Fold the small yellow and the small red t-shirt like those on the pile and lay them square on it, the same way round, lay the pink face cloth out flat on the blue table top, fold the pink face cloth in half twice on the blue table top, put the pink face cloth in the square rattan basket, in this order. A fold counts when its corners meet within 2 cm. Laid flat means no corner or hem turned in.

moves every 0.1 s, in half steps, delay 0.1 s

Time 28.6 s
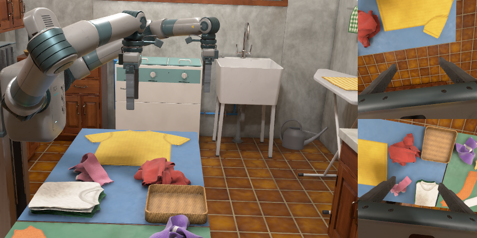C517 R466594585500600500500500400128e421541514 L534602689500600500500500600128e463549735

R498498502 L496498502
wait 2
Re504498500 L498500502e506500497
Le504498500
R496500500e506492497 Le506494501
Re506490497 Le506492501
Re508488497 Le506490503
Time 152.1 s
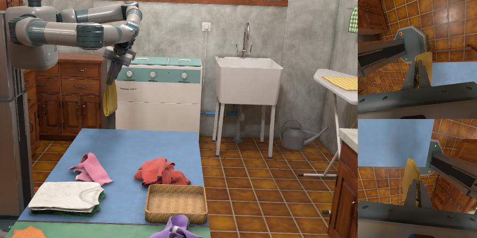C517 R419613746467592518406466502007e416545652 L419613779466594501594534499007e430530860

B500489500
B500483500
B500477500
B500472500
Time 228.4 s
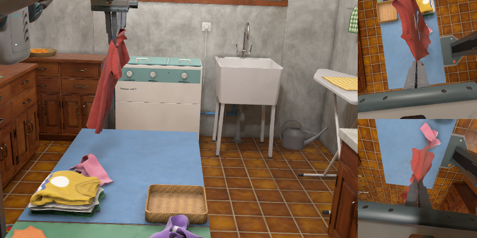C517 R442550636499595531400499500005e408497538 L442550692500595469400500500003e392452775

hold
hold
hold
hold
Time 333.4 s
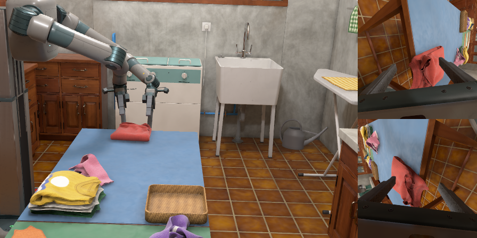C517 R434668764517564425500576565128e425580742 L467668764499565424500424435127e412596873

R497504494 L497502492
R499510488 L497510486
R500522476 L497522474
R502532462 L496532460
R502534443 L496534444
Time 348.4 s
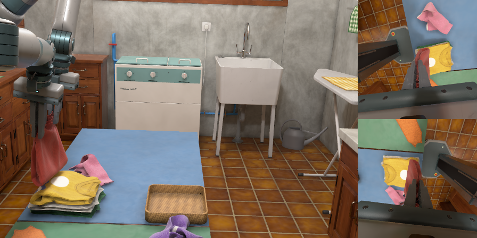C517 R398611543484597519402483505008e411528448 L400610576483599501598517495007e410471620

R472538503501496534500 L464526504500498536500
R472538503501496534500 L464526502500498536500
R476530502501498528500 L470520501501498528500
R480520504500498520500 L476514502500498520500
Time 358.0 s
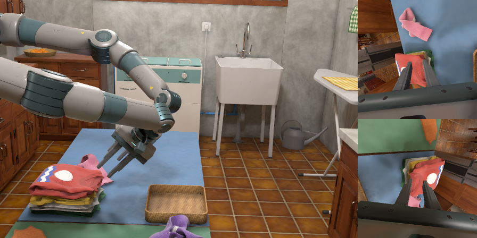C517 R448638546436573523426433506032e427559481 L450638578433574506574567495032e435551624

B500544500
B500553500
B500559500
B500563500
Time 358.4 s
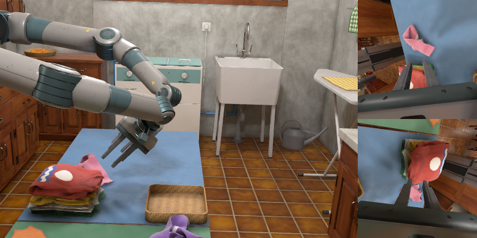C517 R448638567436573523426433506032e428559499 L451638600433574506574567494032e435551642

B500565500
B500565500
B500563501
B500559501
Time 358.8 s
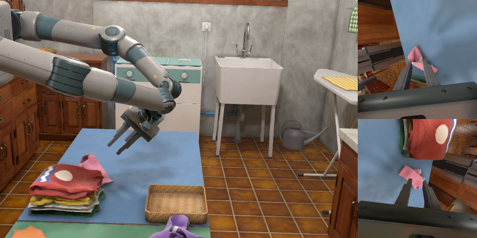C517 R448638595436573523426433506032e428559527 L451638628433574506574567494032e435551669

B500553500
B500544500
R498498496 B500534500
B500523500
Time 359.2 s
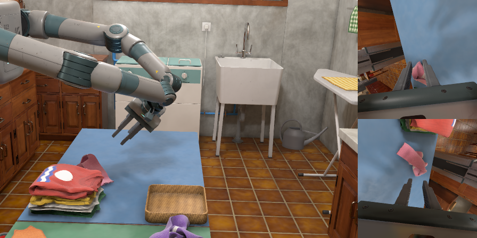C517 R448638618436573522426433506032e428559550 L451638650433574505574567494032e435551693

B500511500
hold
hold
R495502494500498496500 B500500500
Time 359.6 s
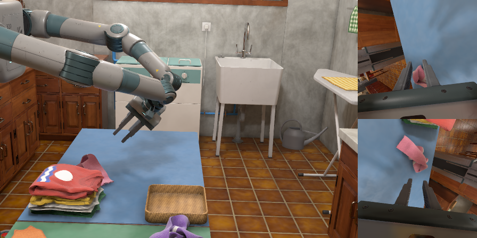C517 R448638621436573523426433506032e428559556 L451638654433574505574567494032e435551699

R493508495499494492500
R491518489498488484500
R488528477498482476500
R484540465497478468500
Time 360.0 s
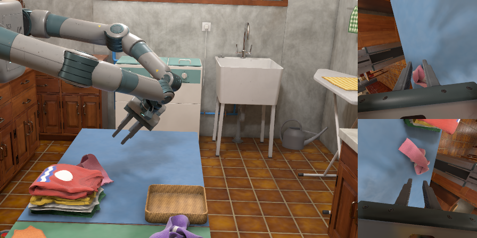C517 R448640620439577520422437503032e427559555 L451638654433574506574567494032e435551699

R484548457496474464497
R481552456496472460500
R481552456496470458500
R481552456496470458500
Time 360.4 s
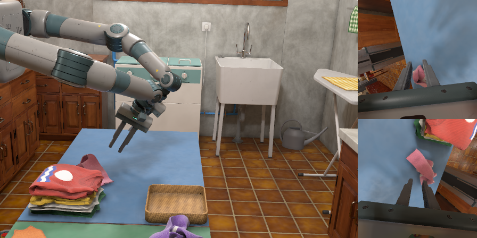C517 R445648613453588511412453493029e425557548 L451638653433574506574567495032e435551699

R483550455494470458500
R483552455494470458500
R486550457496470458497
R486542463496472462500
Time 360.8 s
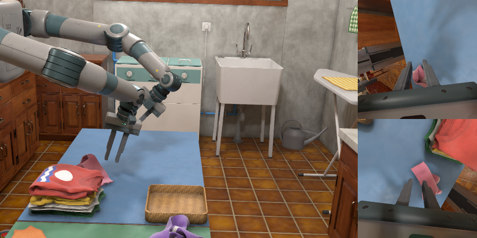C517 R443656606473596501406474479029e421556540 L451638654433574506574567495032e435551699

R487534471497476468500
R490524481498482478500
R493516489499488486500
R495508492499494492500
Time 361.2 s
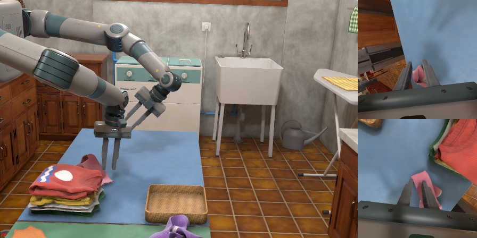C517 R441662601489599498406489467026e417556534 L451638653433574506574567495032e435551699

hold
hold
hold
hold
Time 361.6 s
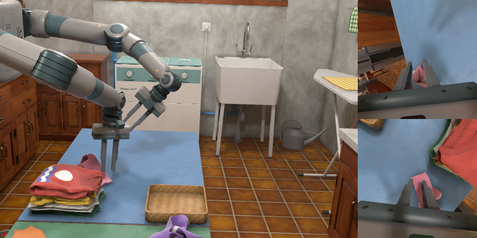C517 R441663600492600497407491465026e416556533 L451638654433574506574567495032e435551699

R498506502500502500500e505500508
R496514502500506500500
R496532504500512500500
R494546505500520500500
R495554507500522500500
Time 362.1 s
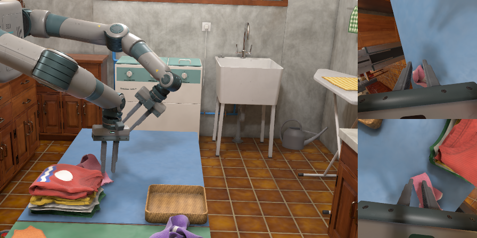C517 R441665600492600498406491468026e417557533 L451638654433574506574567494032e435551699

R495552507500522498500
R496542504500518498500
R496528504500512498500
R498516504
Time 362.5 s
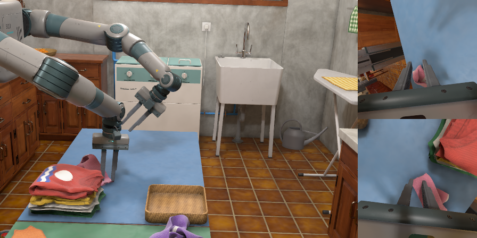C517 R440673601491600499403491479026e416563535 L451638653433574506574567494032e435551699

R498510502
R498510502500502500500
hold
hold
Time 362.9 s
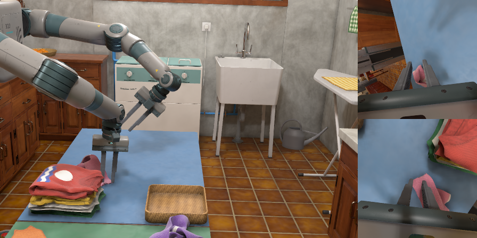C517 R440674601491600499402491482026e416564535 L451638654433574506574567494032e435551699

hold
R496508502
R494508503500500498496
R492508501
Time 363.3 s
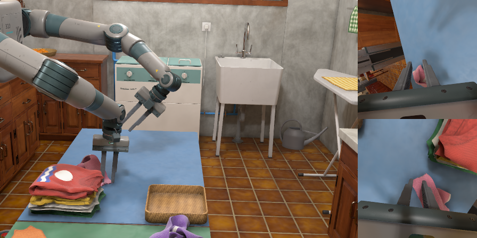C517 R440674601491600499402491482026e416564535 L451638654433574506574567494032e435551699

R490508501500500498495
R490508501
R490508501500500498496
R486508499
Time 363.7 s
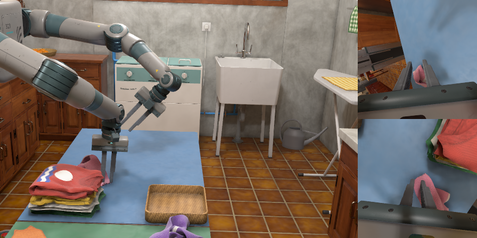C517 R440674601491600499402491482015e416564535 L451638654433574506574567494032e435551699

R486510499500500498493
R486510499500500500493
hold
R492510499500500500495
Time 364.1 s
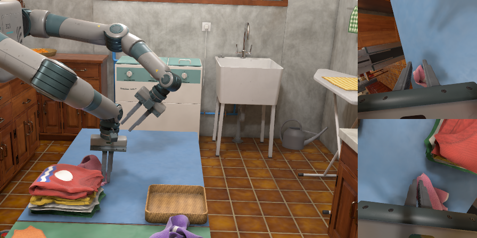C517 R439674601492600499402492482006e415564534 L451638654433574506574567494032e435551699

hold
R494510501
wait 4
R494500501500496498500
R494490501500494496510
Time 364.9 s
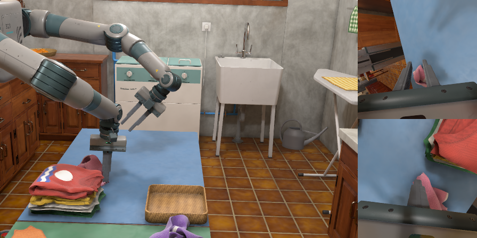C517 R438674601492600499402492483000e415564534 L451638654433574506574567494032e435551699

R496480502499486494508
R498470504501480492510
R501466506501470492500
R501468506501464494516
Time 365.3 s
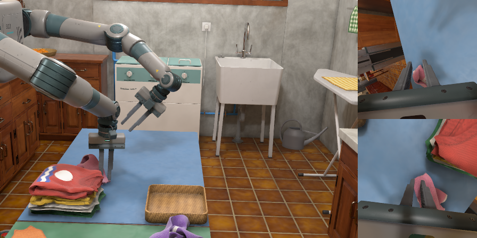C517 R438671601495600499403495475020e415562533 L451638653433574506574567495032e435551699

R501474506501458494500e508474503
R505476506501458494508
R503480506502460496500
R503482506502466496500
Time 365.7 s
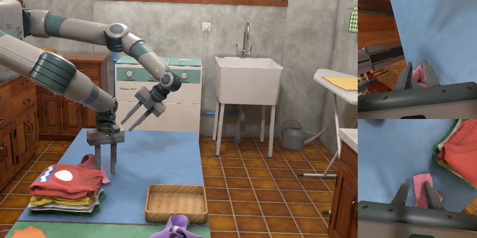C517 R439668602499600500411499455042e415558532 L451638654433574506574567494032e435551699

R500486504502476498500
R498490502500484498500
R498494502
R498496502500496500503
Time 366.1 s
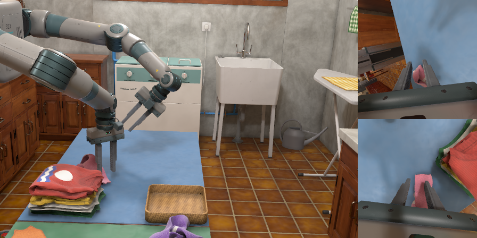C517 R439666602500600500418500443042e416556532 L451638653433574506574567495032e435551699

hold
hold
hold
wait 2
R498518502495496507493
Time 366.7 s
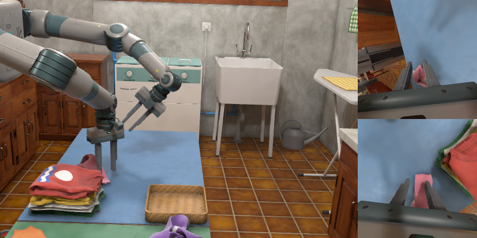C517 R439665602500600500418500442045e416556532 L451638654433574506574567495032e435551699

R496538502489494513490
R496554504489494515500
R496556502491496513500
R498540502495496507500
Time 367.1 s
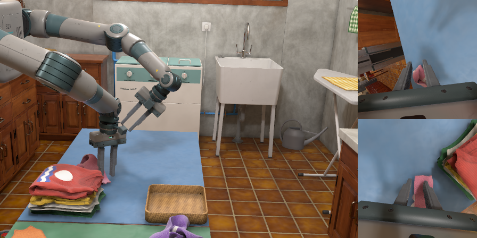C517 R439671602494600496420493440035e418558536 L451638654433574506574567494032e435551699

R498522502496498502500
hold
R498506500
hold
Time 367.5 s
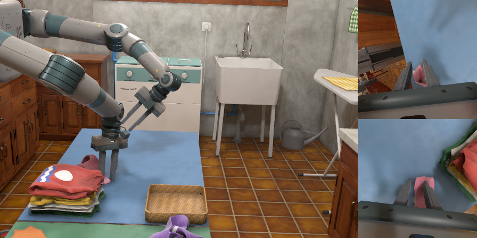C517 R439674602492599494421490440035e420561540 L451637654433574506574567494032e435551699

hold
hold
R496504498500500500493
R492504497500500500486
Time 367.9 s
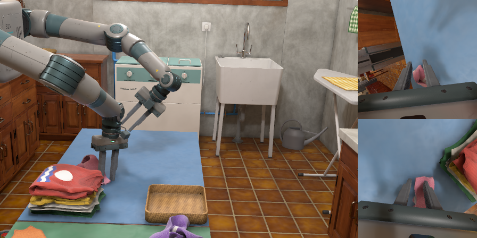C517 R439675602491599494421489440035e420561540 L451638654433574506574567494032e435551699

R491504495498500502500
R489506493496500504493
R487506493495500507500
R487506493493500507493
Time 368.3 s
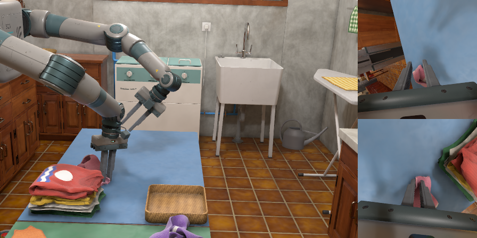C517 R438674602489599493421487440014e420561540 L451638654433574506574567494032e435551699

R487506491491500509493
R487506493489500511500
R489504493489500511500
R489504495491500509500
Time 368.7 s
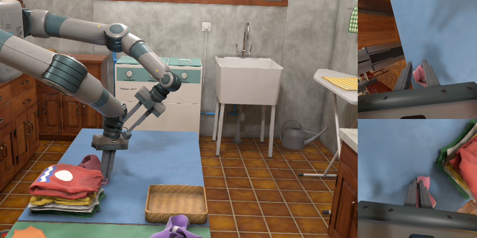C517 R437674601484598488422480440007e421561542 L451638654433574506574567494032e435551699

hold
hold
hold
hold
R494496501500502498500 L497498506498500498500
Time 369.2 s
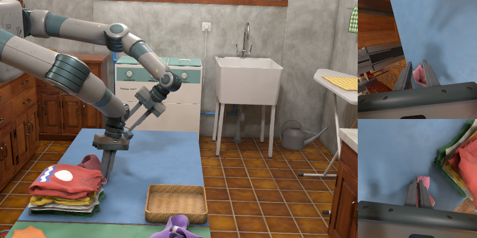C517 R437674601481597486423476441006e422562545 L451638654433574506574567494032e435551699

R492482503502504496500 L497498512493500495503
R489456507503508492500 L496496522487500489500
R487426513507512489500e493454471 L493494535482498484500
R486398522509516485495 L490492545476498478500
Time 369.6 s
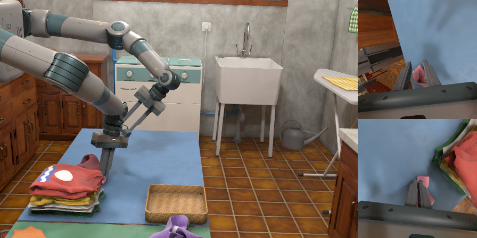C517 R436671601483598487421479443005e422560543 L451638655436577503576564492035e436549703

R483380530511522485500 L491490553471498475503
R482372536513526487500 L491488555467498473500
R480370538515532488500 L491488555467498471500
R480370540517534488500 L491486553467498471500
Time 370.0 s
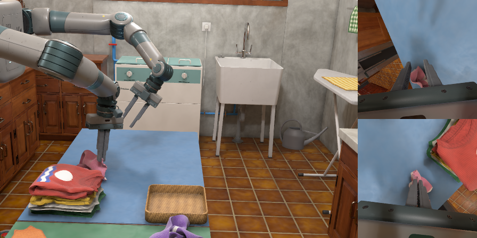C517 R434653605490599495413489451003e420550536 L450637663447584490584552484038e436540724

R478370542517536490500e480438466 L489488553467498471503
R480368542517536490500e481434472 L487490550467498471500
R484368544517536490500e481436474 L485492548469498471503
R490368543517534486500e482436478 L480494542471498469500
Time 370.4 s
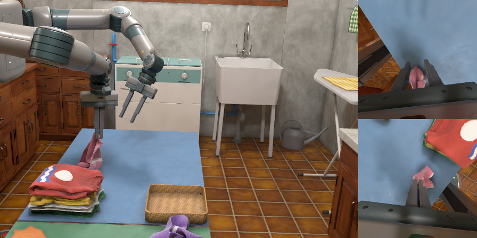C517 R431632612497600505405498468003e416540530 L449635671461588475591534477044e431535746

R498368540516530482500e482436482 L478498536471496467500
R508366539516528478500e485432489 L473500531473496467500
R516366537516526474500e485432493 L473502529473494467504
R522364536515526472500e488434501 L471500529473494467500
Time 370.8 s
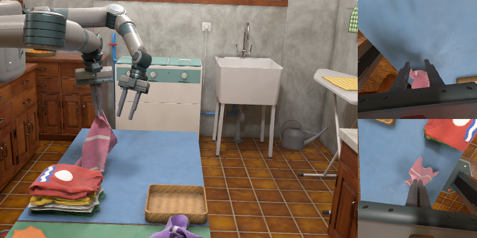C517 R431612618508599514402510485003e413529527 L446635677478589460596513475048e422534765

R524368534513526473500e488430501 L473500529473494469500
R521380532514524475500 L474498525475496470500
R517400526512520479500 L476498521479496476500
R512426519509514485500 L481498514486498481500
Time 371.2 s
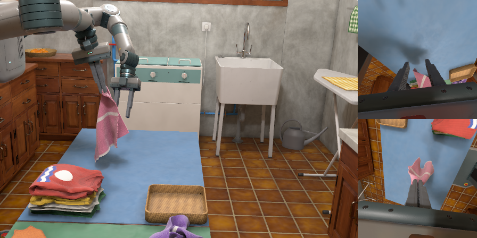C517 R435592623524595519403525499003e411518527 L442636682494585448597493478048e412534780

R507448511505510489500 L487498509491498487500e469518535
R505470506503506494500
hold
hold
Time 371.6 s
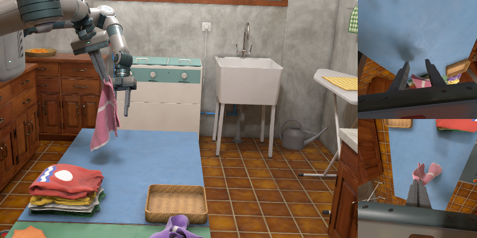C517 R436584626530593520405530505003e410513528 L440636683500582443597485479048e407536787

hold
hold
hold
L498498498
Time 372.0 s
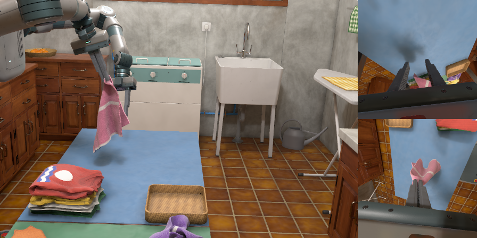C517 R437583626531593520405530506003e410513528 L440636683501582443597485479048e406537787

R496498496 L500498496
hold
hold
R498498498
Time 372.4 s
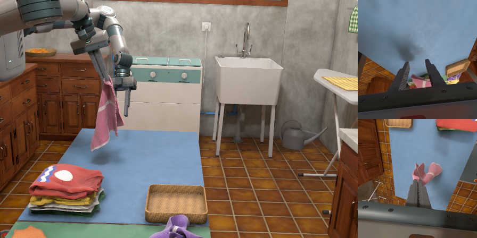C517 R436583625531593520405530506003e410513527 L440636683501582443597485479048e406537787

hold
hold
hold
hold
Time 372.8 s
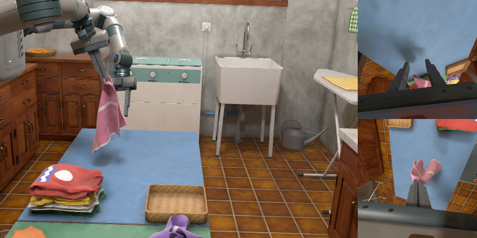C517 R436583625531593520405530506003e410513527 L440636683501582443597485479048e406537787

hold
hold
hold
hold
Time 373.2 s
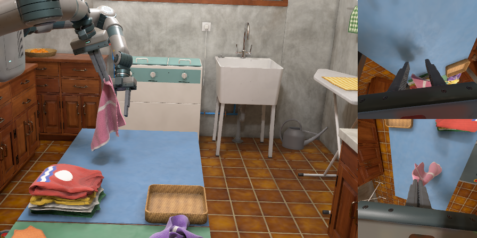C517 R436583625531593520405530506003e410513527 L440636683501582443597485479048e406537787

hold
hold
hold
hold
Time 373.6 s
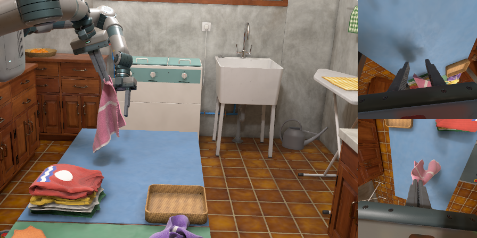C517 R436583625531593520405530506003e410513527 L440636683501582443597485479048e406537787

hold
hold
hold
hold
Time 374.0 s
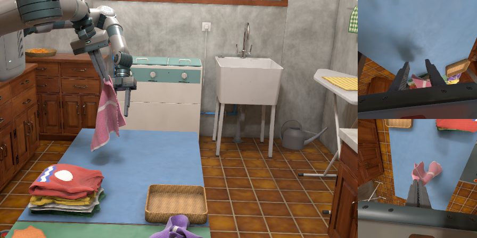C517 R436583625531593520405530506003e410513527 L440636683501582443597485479048e406537787

hold
hold
hold
hold
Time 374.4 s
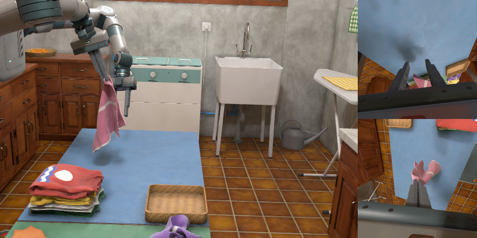C517 R436583625531593520405530506003e410513527 L440636683501582443597485479048e406537787

hold
hold
hold
hold
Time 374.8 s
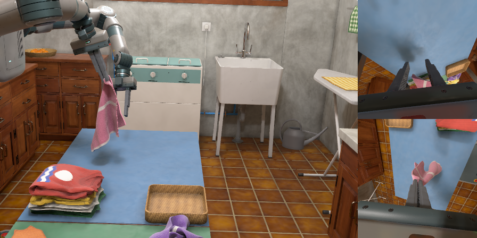C517 R436583625531593520405530506003e410513527 L440636683501582443597485479048e406537787

hold
hold
hold
hold
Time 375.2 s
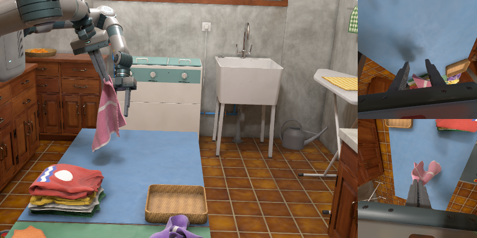C517 R436583625531593520405530506003e410513527 L440636683501582443597485479048e406537787

hold
hold
hold
hold
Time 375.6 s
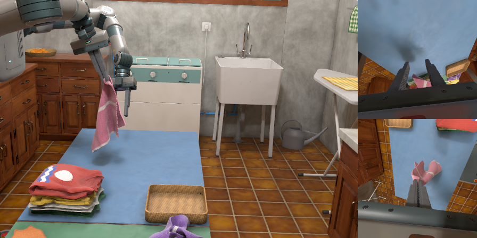C517 R436583625531593520405530506003e410513527 L440636683501582443597485479048e406537787

hold
hold
hold
hold
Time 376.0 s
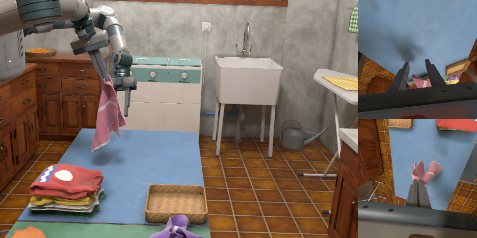C517 R436583625531593520405530506003e410513527 L440636683501582443597485479048e406537787

hold
hold
hold
hold
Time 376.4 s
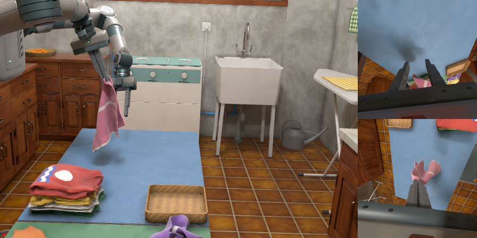C517 R436583625531593520405530506003e410513527 L440636683501582443597485479048e406537787

hold
hold
hold
hold
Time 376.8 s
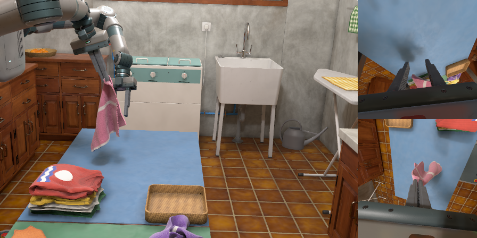C517 R436583625531593520405530506003e410513527 L440636683501582443597485479048e406537787

hold
hold
hold
hold
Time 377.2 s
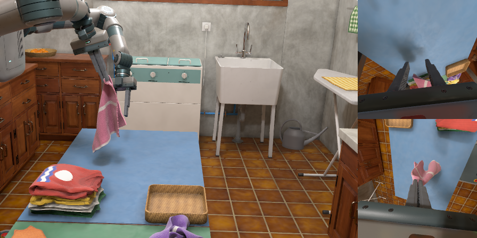C517 R436583625531593520405530506003e410513527 L440636683501582443597485479048e406537787

hold
hold
hold
hold
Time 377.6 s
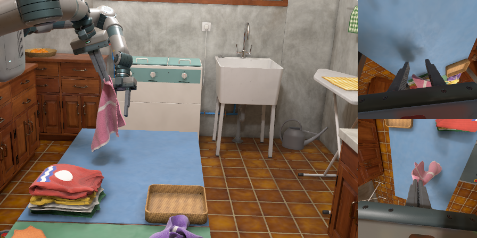C517 R436583625531593520405530506003e410513527 L440636683501582443597485479048e406537787

hold
hold
R498498500500498498500 L498498498498504498500
R498498500500494498500 L498498498497506494500
R498498502500486500500 L500498498497514486500
